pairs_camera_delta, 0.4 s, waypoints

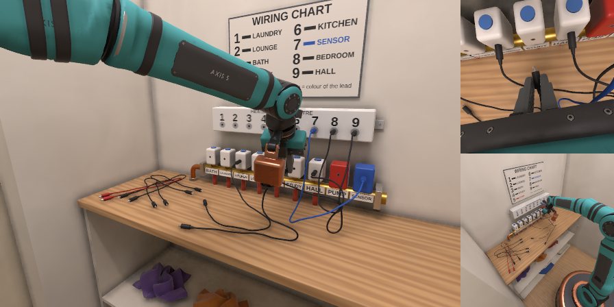R 162 41 720, 22 75 62, 90 9 -43, 12. Camera 366, -2 -97 -25

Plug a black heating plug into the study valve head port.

position x=+21 y=+7 z=+37 rotation rx=+0.5 ry=+4.2 rz=+0.7 grip=-12
